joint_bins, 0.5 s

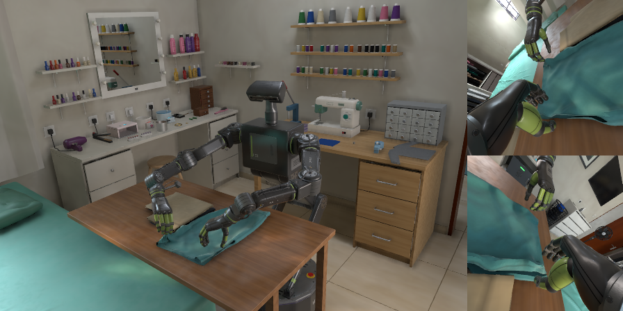R joints 72 20 -59 47 95 -58 -57, 679 -101 841, 20 13 -97, 38 90 20, 46, tips 15 16 125, 21 77 126, 4 78 126, -12 78 122, -27 80 109. L joints 80 32 -81 60 109 -53 -50, 643 136 842, 13 -9 -99, -41 90 -13, 46, tips 14 -16 125, 21 -77 126, 4 -77 125, -13 -78 122, -27 -80 110. Torso joints 323. Base. Camera 1533 998 1644, -72 -60 -34, -62 78 -5

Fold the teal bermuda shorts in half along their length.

139 140 104 161 96 145 226 124 128 128 128 128 128 128 128 128 128 128 128 128 128 128 128 144 136 109 154 94 147 219 124 128 128 128 128 128 128 128 128 128 128 128 128 128 128 128 129 128 128 128
